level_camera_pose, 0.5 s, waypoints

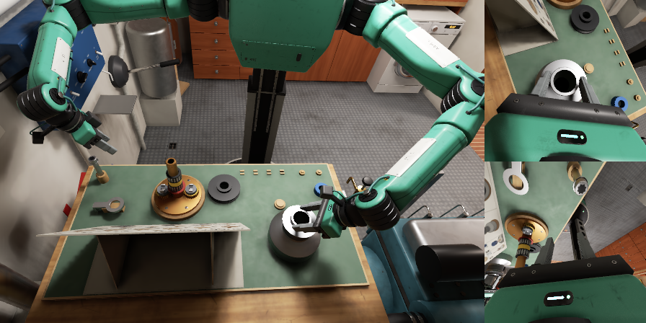R -367 590 552, 33 91 26, -62 0 79, 48. L 201 644 355, -57 77 29, 45 -1 90, 58. Base. Camera 1685, 4 76 65, 100 -6 0
R408647388533591526438500579048 L550661339443577529545499590058 B500500500

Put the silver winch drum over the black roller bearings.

L531615347443577529545499590047
